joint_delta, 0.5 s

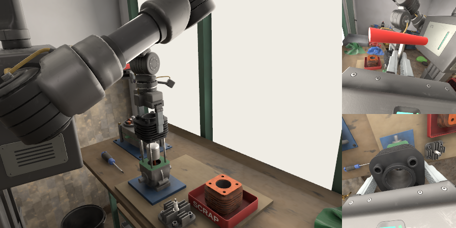R joints 117 -4 -102 113 -66 19 18, 383 25 257, 0 0 -100, 18 -98 0, 100. L joints 97 72 -111 112 7 63 -98, 421 237 393, -22 -98 0, -98 22 0, 9. Torso joints 821. Base. Camera 98 -724 565, 41 85 -32, 89 -46 -6

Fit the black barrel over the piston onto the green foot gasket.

R456487470502510447503490 L501501500503499499500495 B500500500
